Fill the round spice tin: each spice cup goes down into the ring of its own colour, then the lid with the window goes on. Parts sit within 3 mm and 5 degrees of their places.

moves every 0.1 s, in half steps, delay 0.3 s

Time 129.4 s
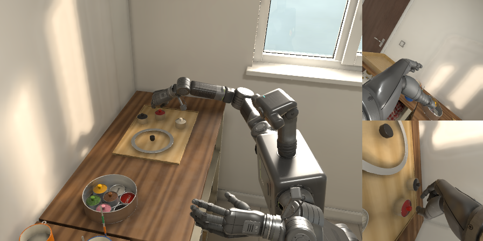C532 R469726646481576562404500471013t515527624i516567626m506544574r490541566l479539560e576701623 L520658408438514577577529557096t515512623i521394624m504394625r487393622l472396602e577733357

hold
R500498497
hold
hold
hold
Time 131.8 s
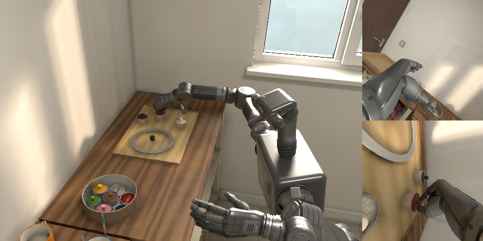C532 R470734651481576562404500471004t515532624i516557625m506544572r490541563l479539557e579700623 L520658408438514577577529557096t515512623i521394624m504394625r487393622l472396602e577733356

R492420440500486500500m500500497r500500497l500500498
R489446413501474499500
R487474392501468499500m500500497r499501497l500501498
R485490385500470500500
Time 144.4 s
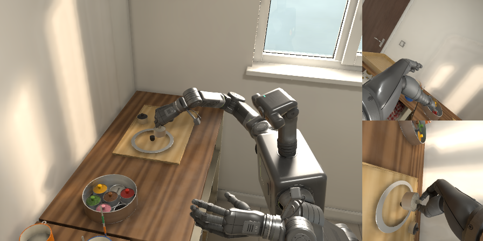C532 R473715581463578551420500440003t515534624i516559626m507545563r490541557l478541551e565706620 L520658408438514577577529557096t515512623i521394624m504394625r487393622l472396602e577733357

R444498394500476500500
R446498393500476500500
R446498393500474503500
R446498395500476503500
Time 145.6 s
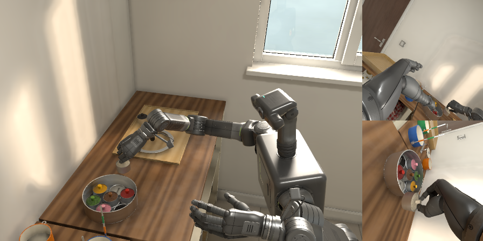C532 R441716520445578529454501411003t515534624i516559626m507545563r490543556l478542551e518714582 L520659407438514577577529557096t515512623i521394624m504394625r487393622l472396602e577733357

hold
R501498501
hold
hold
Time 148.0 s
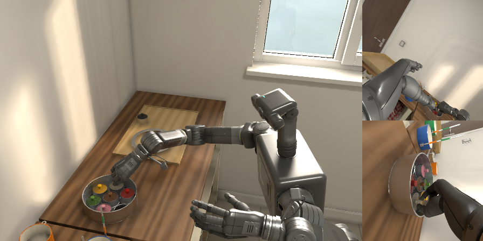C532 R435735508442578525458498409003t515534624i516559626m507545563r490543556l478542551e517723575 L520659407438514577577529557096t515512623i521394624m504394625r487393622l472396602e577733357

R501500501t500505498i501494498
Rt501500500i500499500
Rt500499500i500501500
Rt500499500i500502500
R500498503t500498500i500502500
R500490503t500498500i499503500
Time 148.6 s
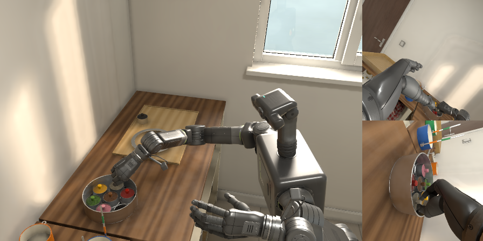C532 R435735508442578525458498409006t515532624i516560626m507545563r490543556l478542551e517723575 L520659407438514577577529557096t515512623i521394624m504394625r487393622l472396602e577733357

R501470501t500496500i499505500m500500502r500500503l500499503
R503448503t500499500i499502500m500499507r500499504
R503430511500502500500t500497500i500504500m500500505r500498507l501498506
R504422528501504501500m500500503l500499504
R509442559501510501500m499499504r500500504l500500503
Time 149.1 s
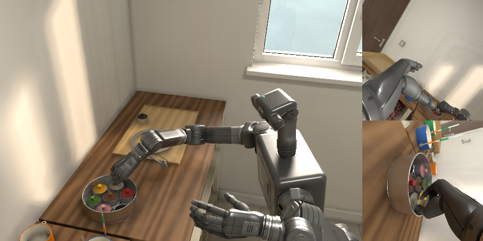C532 R434732508442578525458498409010t515529624i515564626m507545564r490542557l478541552e516722575 L520659407438514577577529557096t515512623i521394624m504394625r487393622l472396602e577733357

R511470590501516501500m499499505r500500502l500500502
R512492613500520500500r500500502
R513500618500520500500
R514500620500520500500m500501501r500499502l501500501
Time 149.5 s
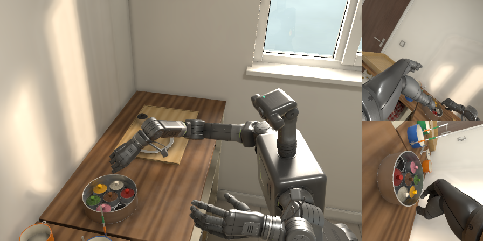C532 R435721513443577527456499410013t515527624i515567626m507544569r490541563l478540557e515716576 L520659407438514577577529557096t515512623i521394624m504394625r487393622l472396602e577733357

R515500618501520501500e548494564
R513498621501520501500
R514500620503520500500m500500501l500499501
R513502618501520499500
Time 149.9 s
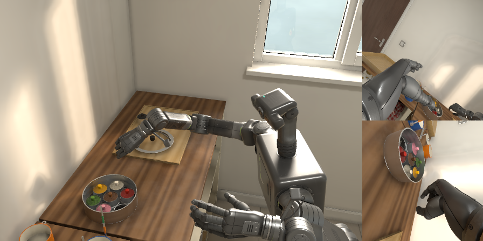C532 R437721535447577535444499417013t515527624i515567626m506543573r490540565l478540558e523717589 L520658407438514577577529557096t515512623i521394624m504394625r487393622l472396602e577733357

R513498618501520501500
R513498618501520501500
R514498617501520501500
R514500620501520501500
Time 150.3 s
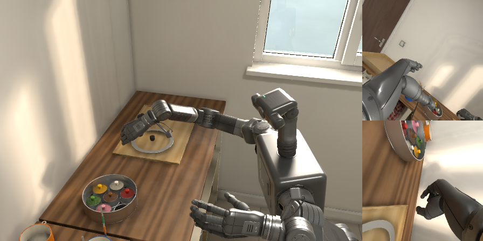C532 R440721561452577543432499426014t515527624i515567626m506544574r490540566l479539560e533716600 L520659407438514577577529557096t515512623i521394624m504394625r487393622l472396602e577733357

R513500618503518500500
R513498618503520500500
R512500615500520500500
R514500617501520501500e535484523
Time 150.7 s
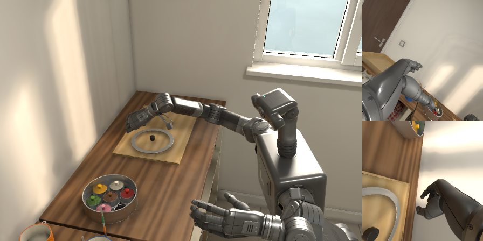C532 R442721585458576550423499436014t515527624i515567626m506543574r490540566l479539560e542714608 L520658407438514577577529557096t515512623i521394624m504394625r487393622l472396602e577733357

R514500617501518501500
R514502617501518501500
R512506615501518501500
R512518613503516500500
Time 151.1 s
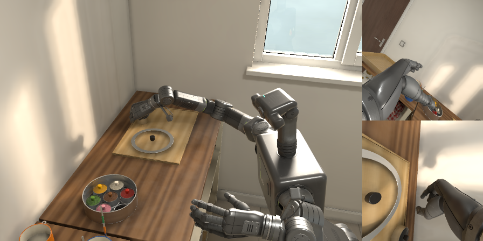C532 R444722608465575555416500446014t515527624i515567626m506543574r490540566l479539560e549712613 L520658407438514577577529557096t515512623i521394624m504394625r487393622l472396602e577733357

R512526604501514501500
R511530584
R508526558
R504516528
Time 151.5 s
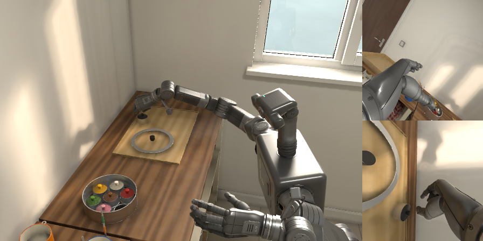C532 R447724630471575560410500456014t515527624i515567626m506543574r490540566l479539560e554711616 L520658408438514577577529557096t515512623i521394624m504394625r487393622l472396602e577733357

hold
hold
hold
hold
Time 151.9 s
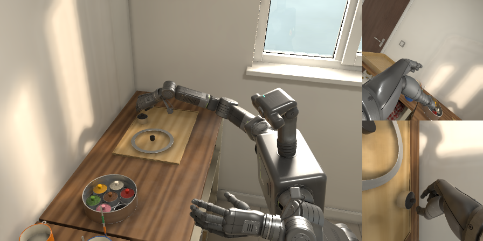C532 R448729640472575560409500458014t515527624i515567626m506543574r490540566l479539560e557711617 L520658408438514577577529557096t515512623i521394624m504394625r487393622l472396602e577733357

hold
R501498496
hold
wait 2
R497510503
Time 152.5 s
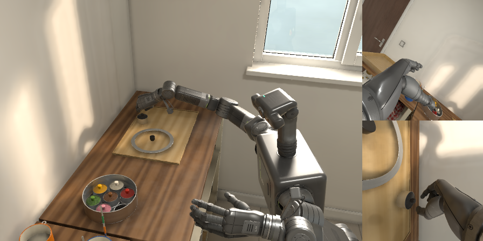C532 R448729640472575560409500458014t515527624i515567626m506543574r490540566l479539560e557711617 L520658408438514577577529557096t515512623i521394624m504394625r487393622l472396602e577733357

R496524504500500497500t500503500i500495499
R495532503t500505500i500493499
R497526500i500494500
R500514500t500504500i500496500
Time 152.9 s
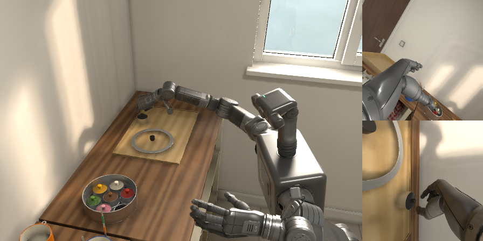C532 R448730640472575560409500458014t515527624i515567626m506543574r490540566l479539560e557711617 L520658408438514577577529557096t515512623i521394624m504394625r487393622l472396602e577733357

Rt500504500i500496500
Rt501504500i501494500
Rt500502499i500497499
R501498499t501506498i501494498m500500498r500501498l500500499
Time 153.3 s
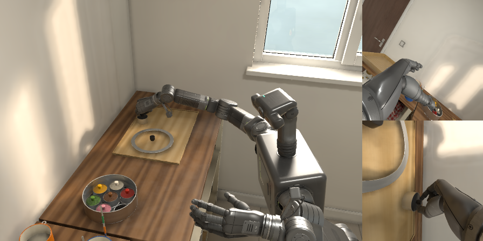C532 R447735641473575560409501458005t515532624i515561626m506544574r490540566l479539560e556713616 L520658408438514577577529557096t515512623i521394624m504394625r487393622l472396602e577733357

R501494499t501511496i501490496m500500497r500500497l501500497
R501474499i502490496
R501448496t501512496i502489496m500500497r500500497l501501497
R499418486t501511497m500500497r500500497l501500497
R500406467m500500497
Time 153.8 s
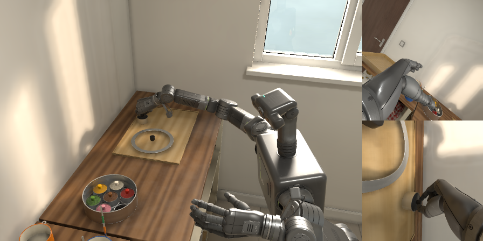C532 R447735641473575560409501458004t515533624i516559625m506544573r490540565l479539559e556713616 L520658408438514577577529557096t515512623i521394624m504394625r487393622l472396602e577733357

R501420436501496501500m500500497r500500497l500500498e483480495
R500450406500490500500e491488498
R499476387500488500500m500500497r499500497l500501498
R500490380500488500500
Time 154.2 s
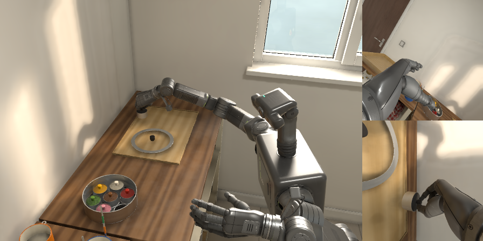C532 R447722638473575560409501458003t515533624i516559625m506544570r491540561l480539555e553710615 L520658408438514577577529557096t515512623i521394624m504394625r487393622l472396602e577733357

R499496378500488500500m500500497r500501498l500501498
R499498378500488500500
R499498378500488500500m500500497l500501499
R500498377500488500500m500501498r499501499
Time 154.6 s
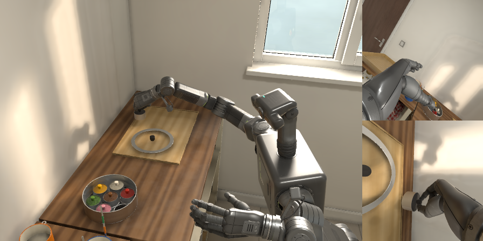C532 R446716618469575559412501452003t515533624i516559625m506544566r490540558l479540553e551709614 L520658408438514577577529557096t515512623i521394624m504394625r487393622l472396602e577733357

R500496380500488500500
R499496378499488499500e457504470
R499498378499488499500r500502499l500501499
R499498378499488501500
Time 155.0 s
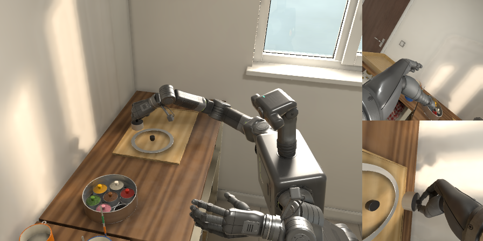C532 R446716595464574556416501445003t515533624i516559625m506544563r490541557l479541551e546711611 L520658407438514577577529557096t515512623i521394624m504394625r487393622l472396602e577733357

R500498380500488500500
R499496381500488500500
R499498378500488500500
R499498381499488501500
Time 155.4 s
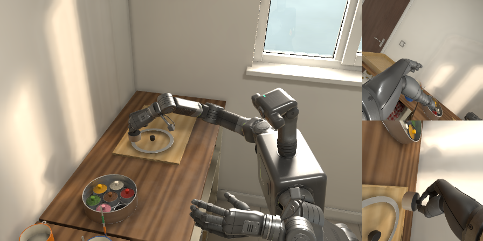C532 R445716571460575553421501439004t515533624i516559625m506545563r490543556l478542551e537713604 L520658407438514577577529557096t515512623i521394624m504394625r487393622l472396602e577733357

R499498381500488500500
R500496382500488500500e450494436
R500496380500488500500
R500496382499488501500
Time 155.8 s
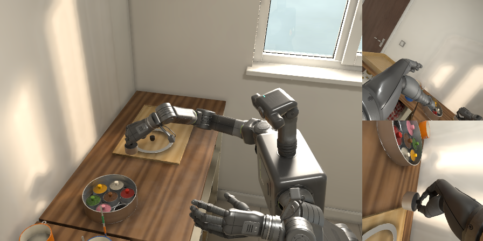C532 R445716547455575549426500433004t515533624i516559625m506545563r490543556l478542550e526714594 L520659407438514577577529557096t515512623i521394624m504394625r487393622l472396602e577733357

R499498381499488501500
R499498381500488500500
R499498381500488500500
R499500384500490500500
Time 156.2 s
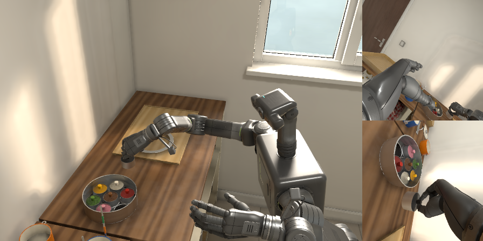C532 R444715523452575546432501427004t515533624i516559625m506545563r490543556l478542550e517713580 L520659407438514577577529557096t515512623i521394624m504394625r487393622l472396602e577733357

R500506382497490500500
R499510390499492501500e481490416
R500510409
R501508439
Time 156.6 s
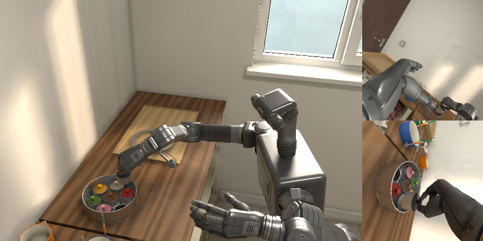C532 R444716503449575543437501423004t515533624i516559625m506545563r490543556l478542550e510712563 L520659407438514577577529557096t515512623i521394624m504394625r487393622l472396602e577733357

R503506470
hold
hold
hold
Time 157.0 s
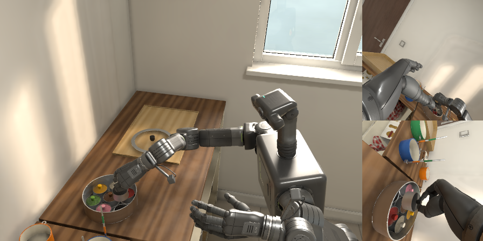C532 R443718481447575540440501420004t515533624i516559625m506545563r490543556l478542550e507711549 L520659407438514577577529557096t515512623i521394624m504394625r487393622l472396602e577733357

hold
hold
hold
R502498504
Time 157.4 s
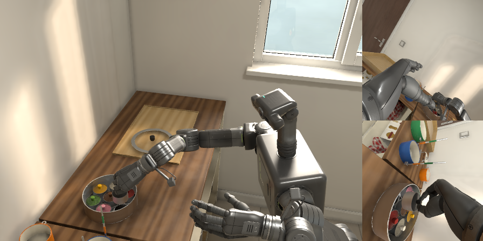C532 R443719480447575540440500420004t515533624i516559625m506545563r490543556l478542550e507711548 L520659407438514577577529557096t515512623i521394624m504394625r487393622l472396602e577733357

hold
hold
R503496503
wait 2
R503518503
R503540503
R503564503497500500500
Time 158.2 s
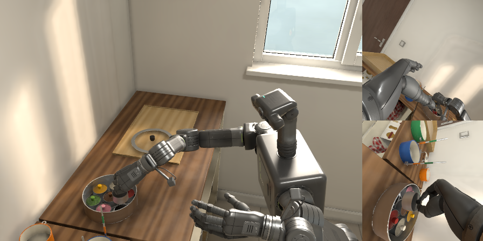C532 R443719480447575540440500420004t515533624i516559625m506545563r490543556l478542550e507711549 L520659407438514577577529557096t515512623i521394624m504394625r487393622l472396602e577733357

R500564503
R502554504
R503534503
R503522500
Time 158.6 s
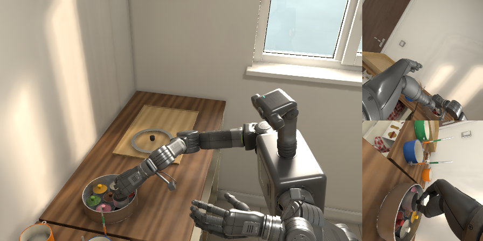C532 R444724480447575540440500420004t515533624i516559625m506545563r490543556l478542550e508715550 L520659407438514577577529557096t515512623i521394624m504394625r487393622l472396602e577733357

R501516501
R501510501
Rt502511497
hold
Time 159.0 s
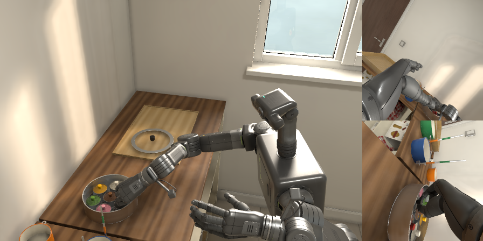C532 R443734480447575539440499420004t515533624i516559625m506545563r490543556l478542550e509721551 L520659407438514577577529557096t515512623i521394624m504394625r487393622l472396602e577733357

hold
R501498501t501506499i501495499
R500500503t499500500i500499500
Rt500499500i500501500
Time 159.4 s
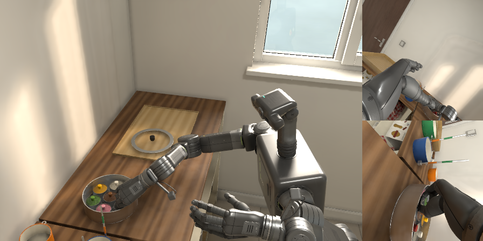C532 R443736480447575539440499420004t515533624i516559625m506545563r490543556l478542550e509721551 L520659407438514577577529557096t515512623i521394624m504394625r487393622l472396602e577733357

Rt500498500i500501500
R503496503t500498500i500502500
R503490503t500497500i499503500
R503470503i499503499
R502448504t500499500m500499503r500499502l500499502
R502428510t500495500i500507500m500498504r500499504l500499503
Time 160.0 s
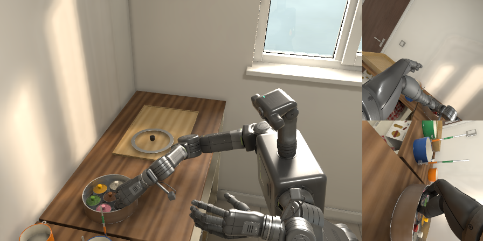C532 R443736480447575539440499420008t515531624i516561626m506545563r490543556l478542550e509722551 L520659407438514577577529557096t515512623i521394624m504394625r487393622l472396602e577733357

R506422524t500492500i500509501m500499508r500497505l501498506e492456509
R513442554500504500500m500500505r500499506l500499503e501470538
R519468587500508500500m500500506r500500504e511490566
R522490611499510499500m500500504r500501503l500500502e521508585
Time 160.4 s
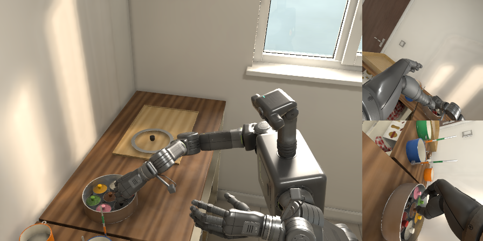C532 R444726481447575539440499420013t515527624i515567625m506544566r490542559l478541553e508717551 L520659407438514577577529557096t515512623i521394624m504394625r487393622l472396602e577733357

R522498616499510499500r500500502e527512591
R524500618499510499500r500500502
R524500618500510500500l500500502
R524498618501510499500r500499501
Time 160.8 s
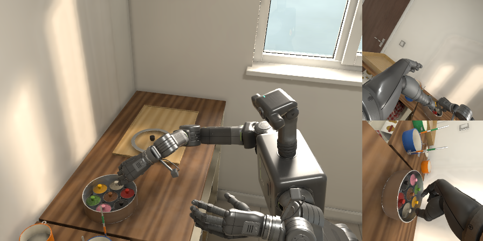C532 R447720498449575541437499423022t515521624i515572626m506543573r490541564l478540556e510714562 L520659407438514577577529557096t515512623i521394624m504394625r487393622l472396602e577733357

R524500618501510499500r500499501
R524500618500510497500l501500501
R524500618499510499500l501499501
R524498618499510499500
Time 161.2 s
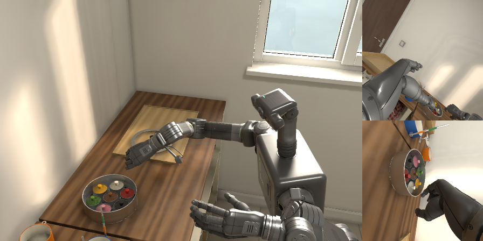C532 R451721520452575544432499427022t515521624i515572626m506543574r490541566l478540559e517717579 L520658407438514577577529557096t515512623i521394624m504394625r487393622l472396602e577733357

R524500618500510500500
R524500618501510499500e574486574
R525500616500510497500
R524500615499510499500
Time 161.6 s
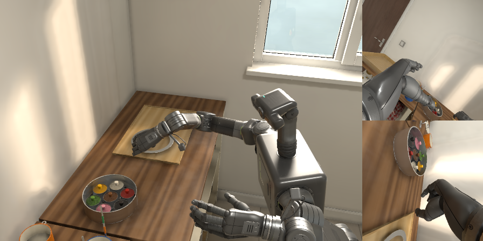C532 R455721543455576547427499431022t515521624i515572626m506543574r490540566l479539560e528717595 L520659407438514577577529557096t515512623i521394624m504394625r487393622l472396602e577733357

R522502616499510499500
R522510616500510500500
R522522613501510499500
R522542602
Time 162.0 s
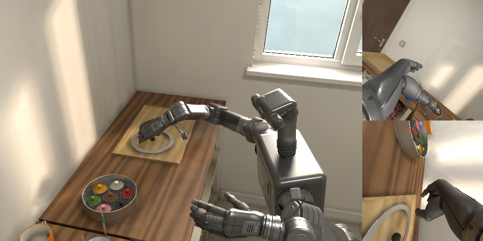C532 R460721565459577549423499436022t515521624i515572626m506543574r490540566l479539560e543715609 L520658407438514577577529557096t515512623i521394624m504394625r487393622l472396602e577733357

R520554592500504500500
R515554567
R510542543
R504524520
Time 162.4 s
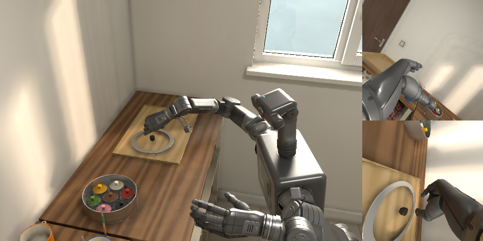C532 R464727587462577552420500440022t515521624i515572626m506543574r490540566l479539560e560711618 L520658407438514577577529557096t515512623i521394624m504394625r487393622l472396602e577733357

R502510507
hold
hold
hold
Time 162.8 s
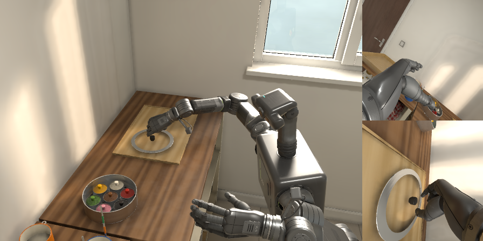C532 R465735595462577552419500441022t515521624i515572626m506543574r490540566l479539560e570708621 L520658408438514577577529557096t515512623i521394624m504394625r487393622l472396602e577733357

hold
hold
R498498496
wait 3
R497512503
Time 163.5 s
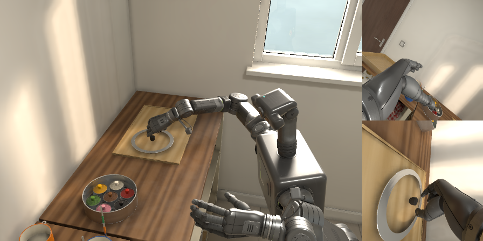C532 R465735594462577552419500441022t515521624i515572626m506543574r490540566l479539560e570708621 L520658407438514577577529557096t515512623i521394624m504394625r487393622l472396602e577733357

R495524506t501503500i500496500
R496532504t501505500i500493500
R499526501t500505500
R500516500t500505500i500493500
Rt500504500i500493500
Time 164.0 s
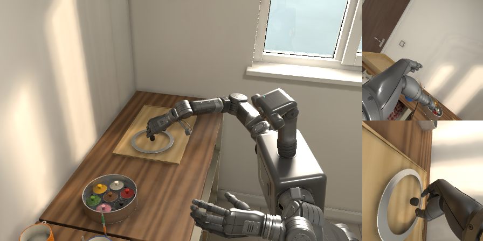C532 R465736594462577552419500441022t515521624i515572626m506543574r490540566l479539560e569708621 L520658407438514577577529557096t515512623i521394624m504394625r487393622l472396602e577733357

Rt500504500i500495500
Rt500503499i500494498
Rt501508498i502490497m500500499r500500498l500500498
R500498500t501514496i502485495m500500497r500500497
